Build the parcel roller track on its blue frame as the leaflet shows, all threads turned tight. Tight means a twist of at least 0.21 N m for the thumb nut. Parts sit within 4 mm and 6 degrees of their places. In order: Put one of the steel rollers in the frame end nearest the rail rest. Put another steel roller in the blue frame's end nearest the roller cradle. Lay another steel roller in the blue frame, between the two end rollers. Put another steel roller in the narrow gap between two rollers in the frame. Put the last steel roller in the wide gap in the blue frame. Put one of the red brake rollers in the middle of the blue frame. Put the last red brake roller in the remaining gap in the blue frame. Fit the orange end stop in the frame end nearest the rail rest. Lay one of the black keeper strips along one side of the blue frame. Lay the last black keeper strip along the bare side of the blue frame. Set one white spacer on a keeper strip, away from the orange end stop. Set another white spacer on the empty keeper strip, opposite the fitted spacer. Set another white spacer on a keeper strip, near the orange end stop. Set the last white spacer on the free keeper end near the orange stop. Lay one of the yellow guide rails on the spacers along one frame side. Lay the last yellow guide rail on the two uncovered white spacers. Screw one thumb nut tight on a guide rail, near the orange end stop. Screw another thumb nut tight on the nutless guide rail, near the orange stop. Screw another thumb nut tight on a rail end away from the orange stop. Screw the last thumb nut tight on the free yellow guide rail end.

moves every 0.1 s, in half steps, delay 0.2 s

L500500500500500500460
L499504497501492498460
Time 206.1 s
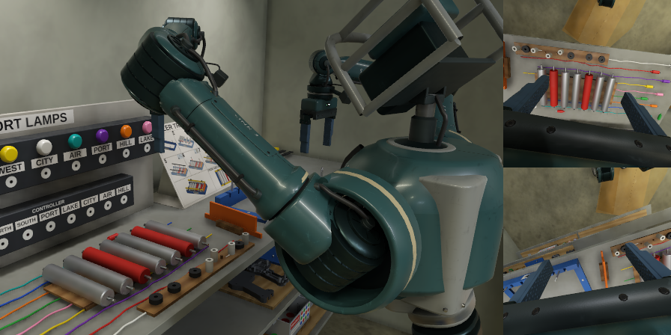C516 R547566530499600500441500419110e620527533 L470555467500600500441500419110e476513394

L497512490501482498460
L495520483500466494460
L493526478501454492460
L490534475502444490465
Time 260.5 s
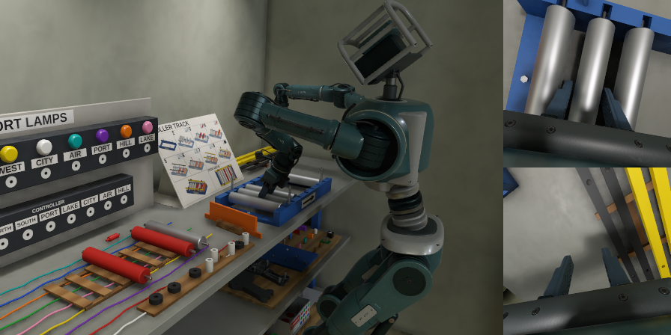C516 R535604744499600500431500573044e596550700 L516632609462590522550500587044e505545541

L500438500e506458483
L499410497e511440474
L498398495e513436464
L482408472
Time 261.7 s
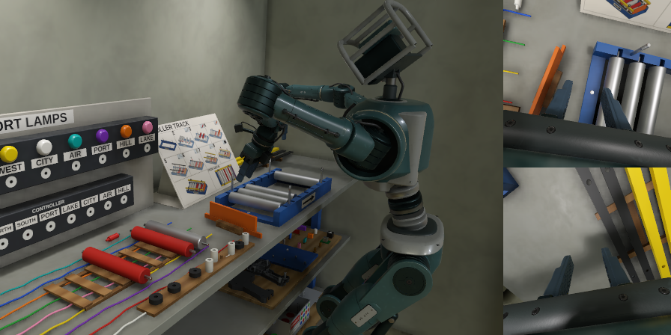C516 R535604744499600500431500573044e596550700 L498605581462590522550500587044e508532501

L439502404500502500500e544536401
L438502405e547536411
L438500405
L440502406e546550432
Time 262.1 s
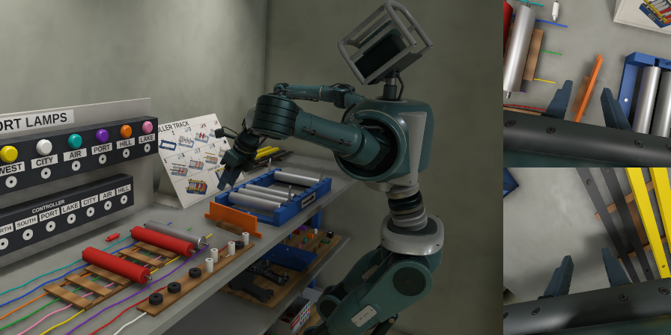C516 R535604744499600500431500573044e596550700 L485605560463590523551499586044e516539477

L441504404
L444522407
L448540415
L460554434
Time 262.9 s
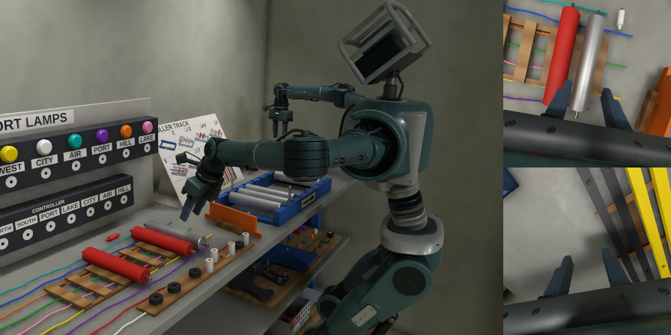C516 R535604744499600500431500573044e596550700 L465617528463590523551499586044e531555457

hold
L499500502
L488514509
L475534516
L470546519
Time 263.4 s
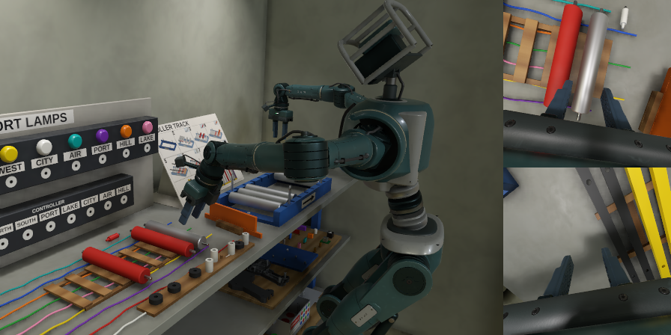C516 R535604744499600500431500573044e596550700 L464618528462590523551500586044e531555457

L470544519
L473538516
L476534515
L478532513
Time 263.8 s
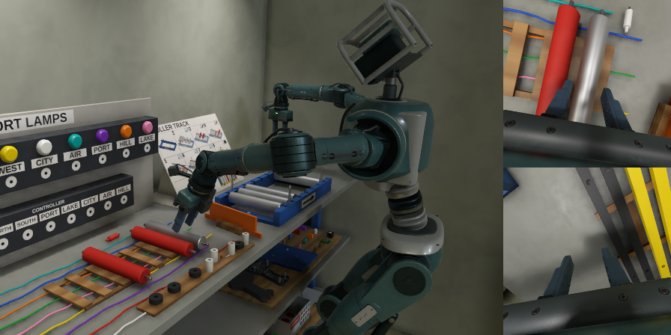C516 R535604744499600500431500573044e596550700 L458626531463590523551499586044e524555463

L479530511
L487520508
hold
hold
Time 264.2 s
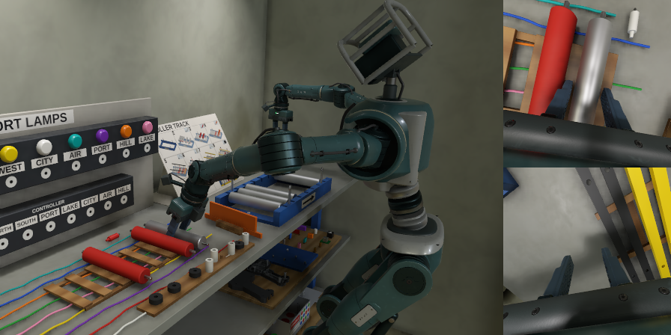C516 R535604744499600500431500573044e596550700 L453633534463590523551499586044e519556468

L500500500500500500480
hold
hold
hold
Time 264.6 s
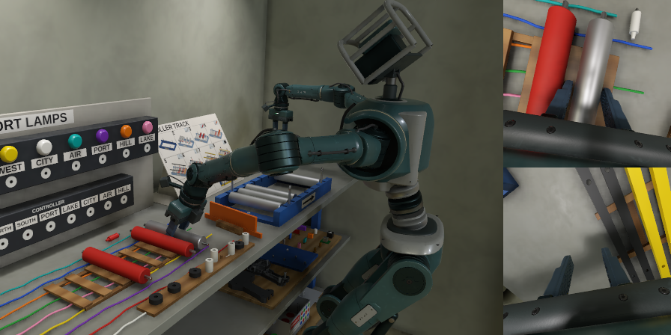C516 R535604744499600500431500573044e596550700 L453634535463590523551499586039e518556469

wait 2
L500466500
L500432500
L502402505
L509394512
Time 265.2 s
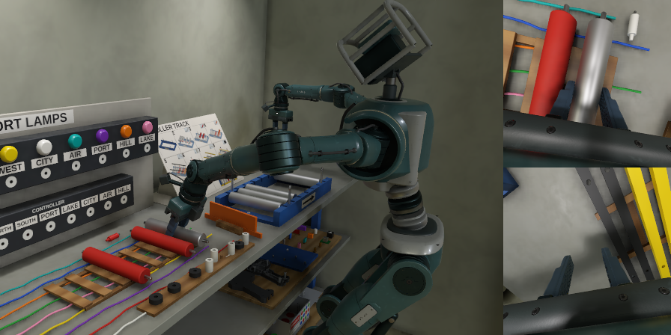C516 R535604744499600500431500573044e596550700 L453630535463590523551499586037e519556469

L523402532
L538420554
L552450574
L561474584e476472536
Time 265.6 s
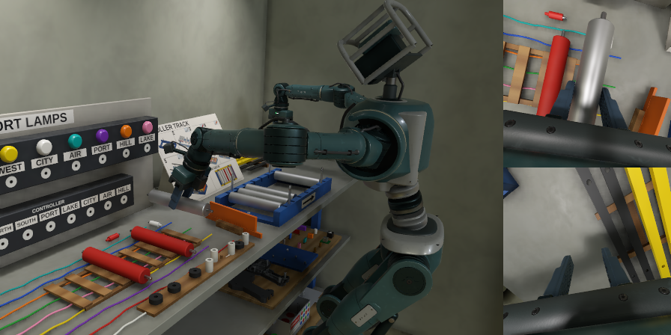C516 R535604744499600500431500573044e596550700 L456610539463590523551500586037e521551466

L566492588e470472547
L565496590e468474552
L566500588e467476561
L566500588e467476567
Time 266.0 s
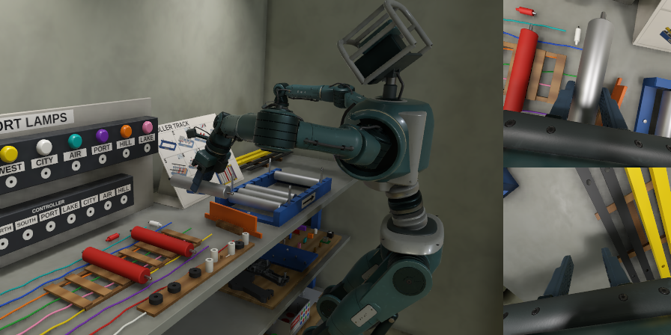C516 R535604744499600500431500573044e596549700 L470605557462590522551500586037e517545473

L568498588e468476578
L567498590e469476585
L566500588e474478590
L566498588e480480597
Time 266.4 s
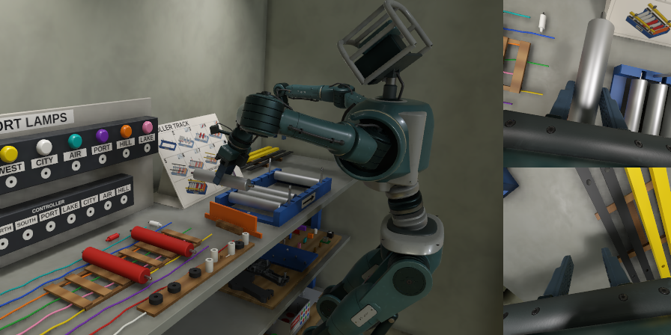C516 R535604744499600500431500573044e596550699 L484605576462590522551500586037e510540488

L566498588500498500500e485484601
L566498588e490486603
L566500588e498488606
L566498588e505492604
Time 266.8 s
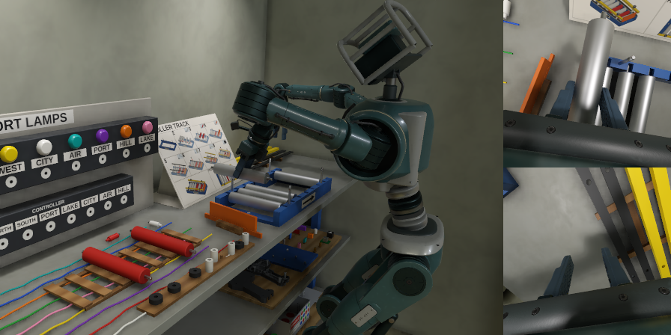C516 R535604744499600500431500573044e596550699 L498605594462590521550500587037e505536509

L566498588e513496605
L568498588e520498603
L566498588e527500601
L564498587e533504597
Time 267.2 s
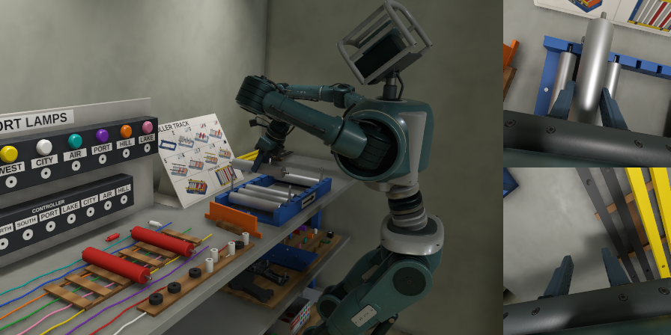C516 R535604744499600500431500573044e596550700 L512605613462590521550500587037e506534532

L566498588e540506595
L567502586e546510591
L564514583e548518585
L555530571
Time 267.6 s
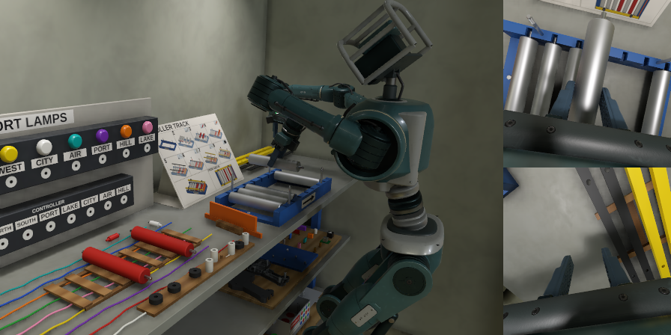C516 R535604744499600500431500573044e596550700 L527605632462590521550501587037e513535554

L536556547
L517576523
L504580508
L499566502
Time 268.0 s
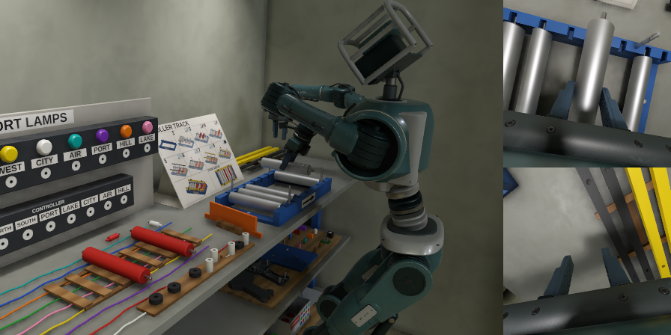C516 R535604744499600500431500573044e596550700 L537615645462590521550500587037e522540570

L500538500
L501512498
hold
hold
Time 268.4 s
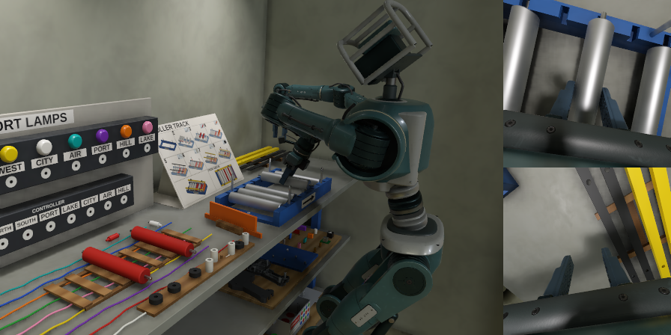C516 R535604744499600500431500573044e596550699 L537626646462590522550500587037e523548573

L500498500
hold
L500500500
L500502500
L500504500
L500506500
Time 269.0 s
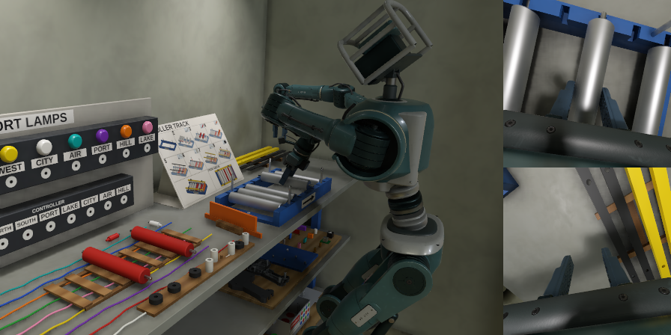C516 R535604744499600500431500573044e596550699 L537627646462590521550500587037e523548573

L500510500
L500510500
L501510498e494516498
L501510498e496520501
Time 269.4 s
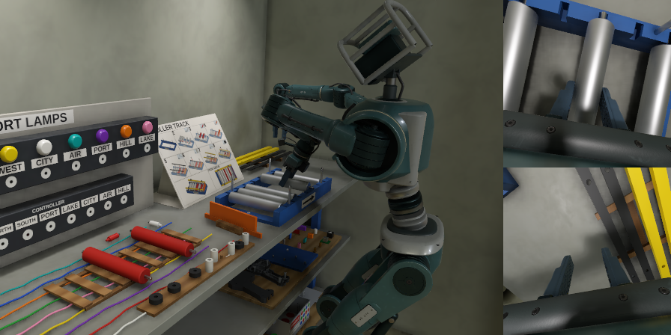C516 R535604744499600500431500573044e596550700 L537629646462590522550500587037e523549574

L500510500e496514499
L500510500e498510499
L500510500e496516499
L500508500e498510499
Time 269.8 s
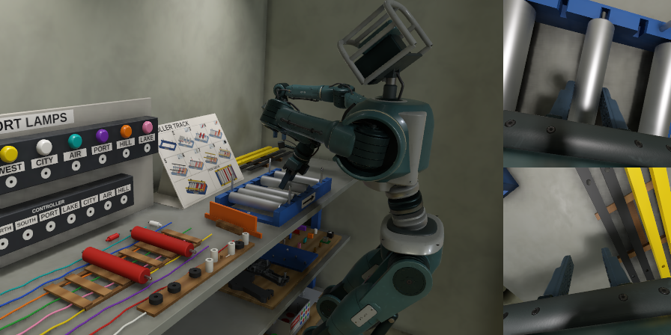C516 R535604744499600500431500573044e596550700 L537631646462590521550500587037e523553574

hold
L500498500
hold
hold
hold
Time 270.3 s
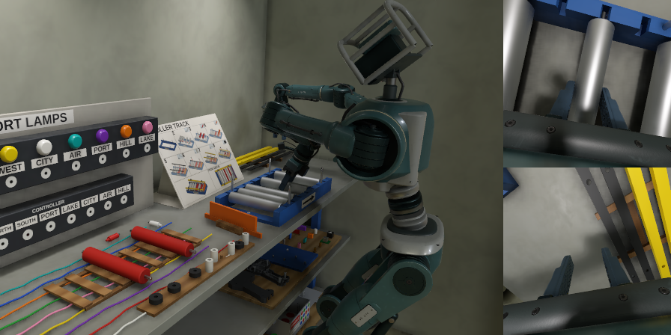C516 R535604744499600500431500573044e596550699 L537632646462590522550500587037e522554574

hold
hold
L501500498500500500510
L501500498500500500507
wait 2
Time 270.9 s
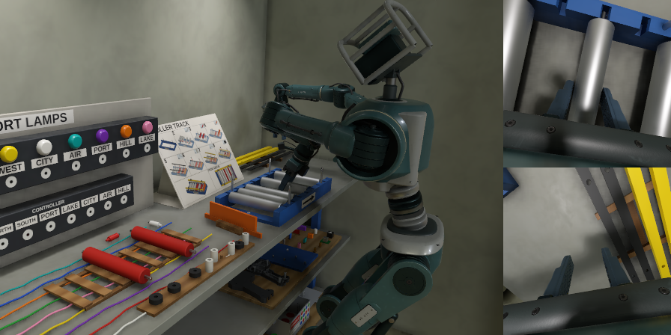C516 R535604744499600500431500573044e596550699 L537632646462590522550500587045e522554574

L500488500
L500456500
L500424500
L499404497
L488402485
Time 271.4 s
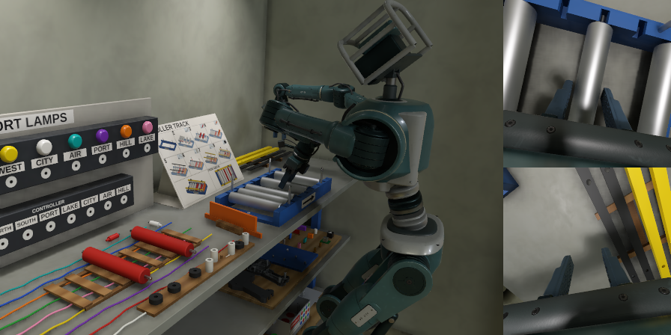C516 R535604744499600500431500573044e596550700 L537628646462590522550500587044e522552573

L473418458
L457444431
L447474413
L442494407
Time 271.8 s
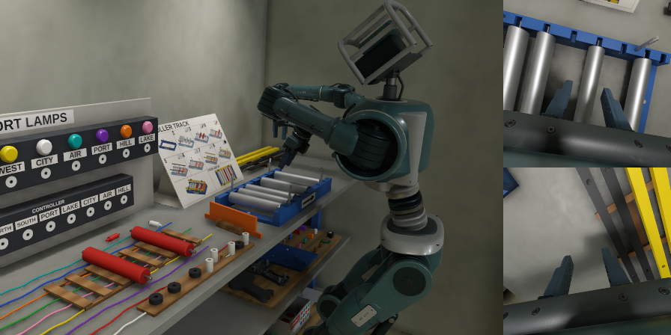C516 R535604744499600500431500573044e596550700 L534608642462590522550500587044e519542566

L441502404
L443502405
L441502404
L441502404e479498388
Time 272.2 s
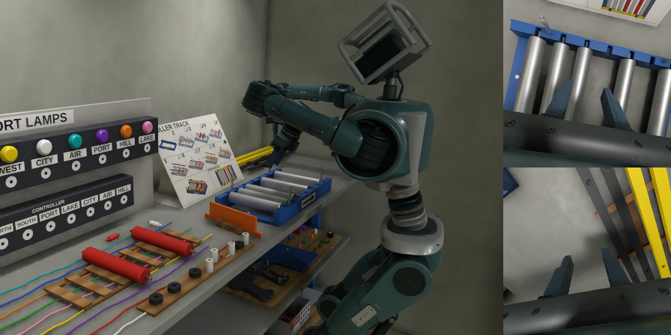C516 R535604744499600500431500573044e596550699 L522605622462590522550500587044e508538546

L441502404e488498385
L441500404e497502384
L442500402e505510381
L443500405e514514386
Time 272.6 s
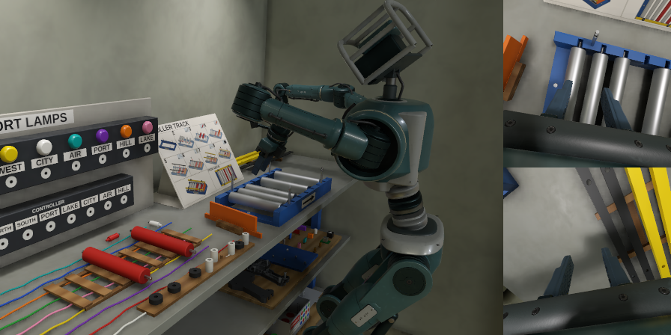C516 R535604744499600500431500573044e596550700 L510605602462590522550500587044e503538522

L441502404e524514387
L441502404
L442500402
L442500402
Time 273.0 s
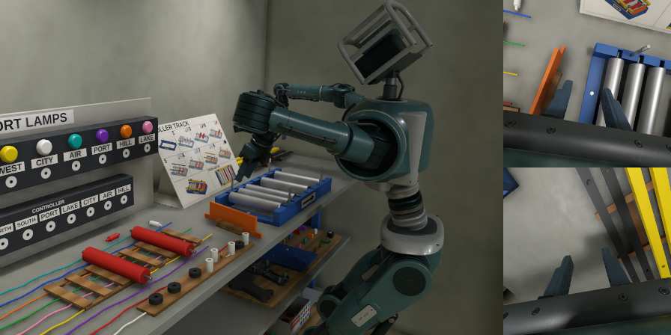C516 R535604744499600500431500573044e596550700 L497605581462590522550500587044e506541496

L443502405
L443502405500502500500
L442500402e555526431
L442500402e553520441
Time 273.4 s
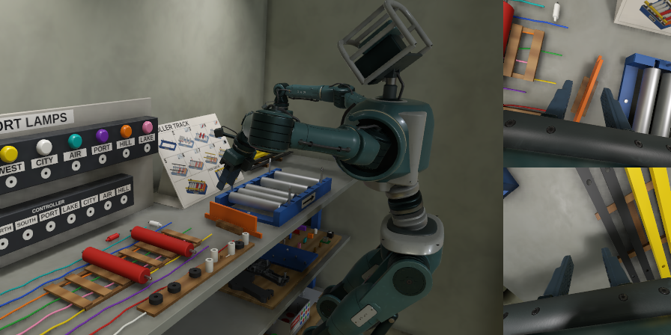C516 R535604744499600500431500573044e596550700 L485605560462590522550500587044e516547474

L443500405
L443502405
L441500404
L441500404
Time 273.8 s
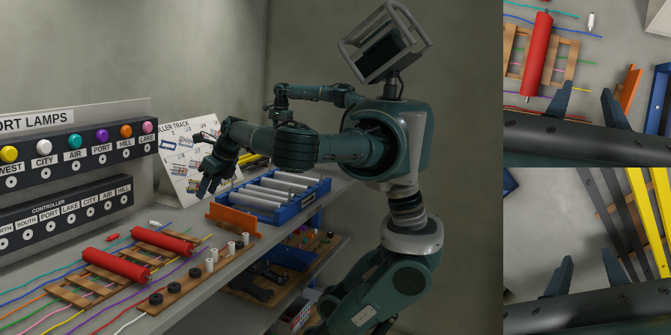C516 R535604744499600500431500573044e596550700 L472605540463590523551499586044e527553460

L443500405
L444502403
L442500402
L441500404
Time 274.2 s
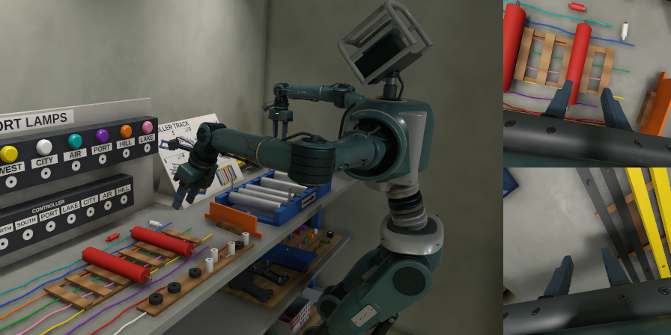C516 R535604744499600500431500573044e596550700 L460605519463590523551499586044e534557455

L443502405
L444510407
L447530413e483496513
L455548424e480498514
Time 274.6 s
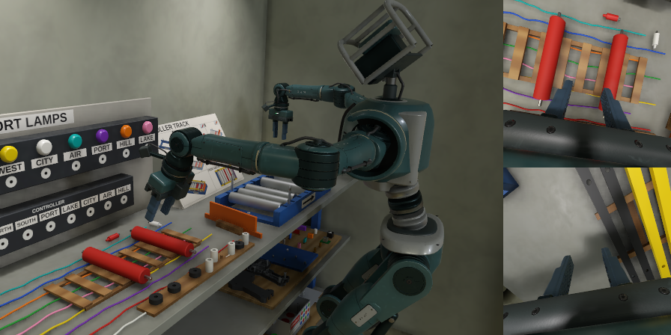C516 R535604744499600500431500573044e596550700 L447606499463590523551499586044e536558454

L467554445e483502513
L481548470e488502510
L491526488e494504504
L499508497e500504500
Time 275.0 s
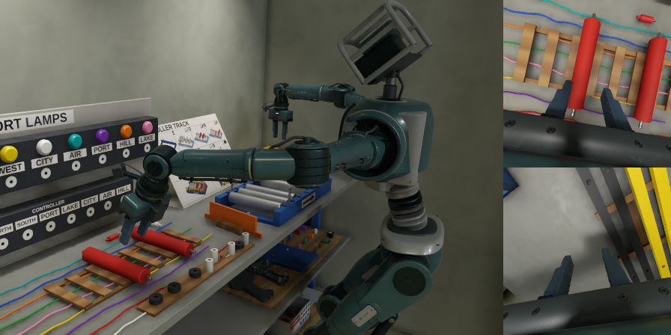C516 R535604744499600500431500573044e596550700 L437614483463590523551499586044e531558457

Le503500499
hold
hold
L486520510
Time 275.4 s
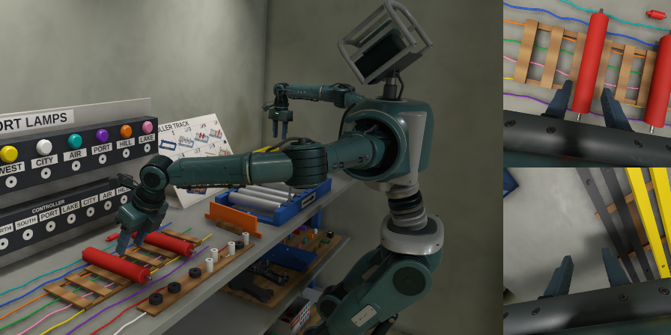C516 R535604744499600500431500573044e596550700 L436618481462590523551500586044e531558457

L472538518
L469548521
L472544520
L475538516
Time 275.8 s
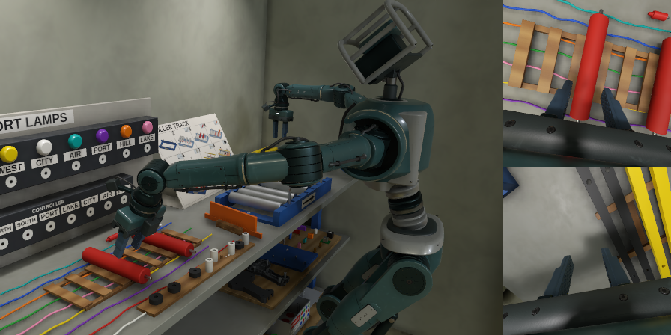C516 R535604744499600500431500573044e596550700 L433622483463590523551499586044e527559460

L476532513
L477530511
L481528512
L488518509
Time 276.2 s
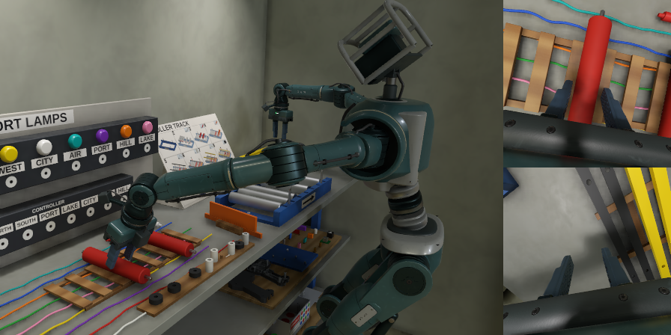C516 R535604744499600500431500573044e596550700 L428630487463590523551499586044e521561466

hold
hold
L501500498500500500480
hold
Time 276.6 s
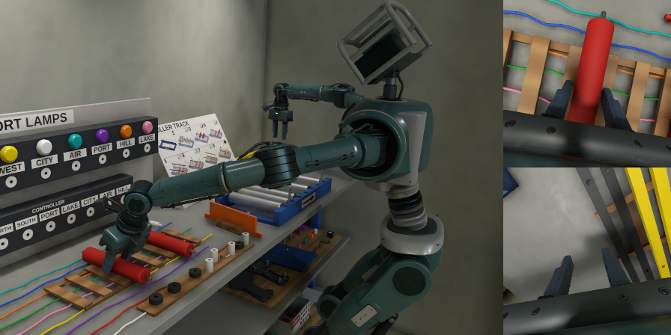C516 R535604744499600500431500573044e596550700 L425634489463590523551499586044e517563470

L500500500
hold
hold
hold
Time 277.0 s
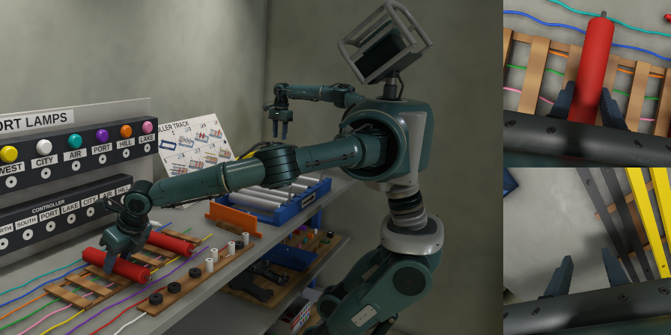C516 R535604744499600500431500573044e596550700 L425634489463590523551499586037e518563470

L500466500
L500430500
L502402505
L508394513
L522402533e522462480
L539420557e528468476
